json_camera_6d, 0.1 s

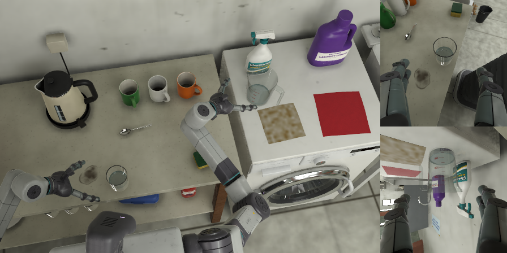R 190 -123 1711, 68 -36 64, -66 -67 33, 126, tips 0 -75 146, 12 74 147, -12 74 147. L -364 196 1585, 62 1 79, 47 79 -38, 126, tips 0 75 146, 12 -74 147, -12 -74 147. Camera 1663, 1 -44 -90
{"right": {"position": [0.190, -0.123, 1.711], "rotation": [-0.308, 0.650, 0.695, -0.663, -0.670, 0.333], "gripper": 0.126, "thumb": [0.000, -0.075, 0.146], "index": [0.012, 0.074, 0.147], "middle": [-0.012, 0.074, 0.147]}, "left": {"position": [-0.364, 0.196, 1.585], "rotation": [0.628, -0.608, -0.486, 0.472, 0.794, -0.383], "gripper": 0.126, "thumb": [0.000, 0.075, 0.146], "index": [0.012, -0.074, 0.147], "middle": [-0.012, -0.074, 0.147]}}

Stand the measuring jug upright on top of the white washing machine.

{"right": {"position": [0.185, -0.122, 1.703], "rotation": [-0.308, 0.650, 0.694, -0.661, -0.671, 0.335], "gripper": 0.126, "thumb": [0.000, -0.076, 0.145], "index": [0.012, 0.074, 0.147], "middle": [-0.012, 0.074, 0.147]}, "left": {"position": [-0.364, 0.196, 1.585], "rotation": [0.629, -0.608, -0.485, 0.472, 0.794, -0.383], "gripper": 0.126, "thumb": [0.000, 0.076, 0.146], "index": [0.012, -0.073, 0.147], "middle": [-0.012, -0.073, 0.147]}}
